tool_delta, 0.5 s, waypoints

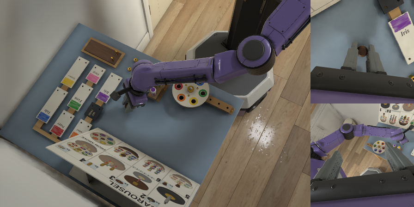R -31 554 668, 31 61 -72, -95 27 -18, 94. L -195 1100 406, -40 91 -15, -36 0 93, 22. Camera 1137, -8 93 35, 100 9 0

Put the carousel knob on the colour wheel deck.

R500500500 L480495446500500500478
